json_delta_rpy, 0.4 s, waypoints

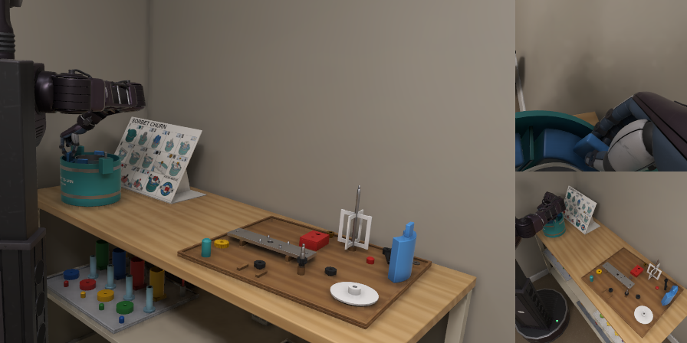R 565 -15 163, -5 1 -100, 13 99 0, 7, tips 11 29 105, 19 49 105, 4 48 105, -9 36 47, -18 35 43. Base. Camera -1237 -527 547, 97 -9 -22, -8 -99 7

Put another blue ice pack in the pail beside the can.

{"arm": {"position": {"x": 0.0, "y": 0.0, "z": -4.0}, "rotation": {"roll": -0.1, "pitch": -0.4, "yaw": -0.3}, "grip": 0.00, "thumb": {"thumb_x": 1.0, "thumb_y": 21.8, "thumb_z": -8.9}, "index": {"index_x": -1.3, "index_y": -9.4, "index_z": -3.9}, "middle": {"middle_x": 0.3, "middle_y": -9.8, "middle_z": -4.9}, "ring": {"ring_x": 0.7, "ring_y": -1.4, "ring_z": 0.2}, "little": {"little_x": 0.4, "little_y": 0.0, "little_z": 0.0}}, "base": {"forward": -0.1, "left": -0.1, "turn_left": 0.0}}
